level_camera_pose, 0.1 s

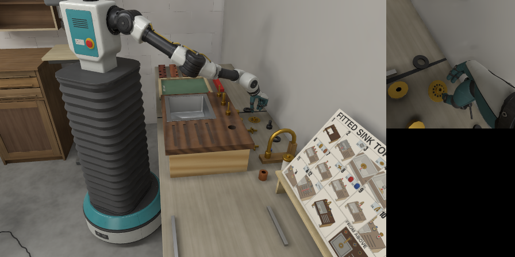R 353 717 1333, 0 100 0, 79 0 61, 35, tips 15 22 124, 23 72 125, 6 72 125, -10 40 66, -22 39 60. Base. Camera 786, 0 54 84, 100 -1 0
R588679583500600500579500561035t500500500i500500500m500500500r500500500l500500500 B500500500

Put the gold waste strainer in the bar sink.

R588683583r500500499
